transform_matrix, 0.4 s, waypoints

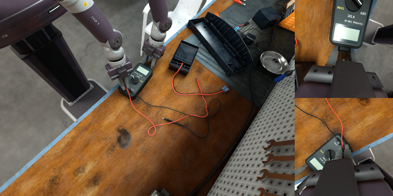R 409 109 67, 32 -11 -94, -33 -95 1, 8. L 395 289 23, 5 -34 -94, -99 -16 0, 36. Camera 672 -90 693, -22 33 -92, 74 66 6
right matrix: 0.891 -0.326 0.316 0.409 -0.306 -0.945 -0.115 0.109 0.336 0.006 -0.942 0.067; gripper: 0.008
left matrix: 0.146 -0.988 0.053 0.395 -0.926 -0.155 -0.343 0.289 0.347 0.001 -0.938 0.023; gripper: 0.036

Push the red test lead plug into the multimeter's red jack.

right matrix: 0.891 -0.326 0.315 0.409 -0.305 -0.945 -0.116 0.109 0.336 0.007 -0.942 0.059; gripper: 0.000
left matrix: 0.143 -0.988 0.049 0.395 -0.928 -0.151 -0.342 0.290 0.345 0.003 -0.939 0.023; gripper: 0.000
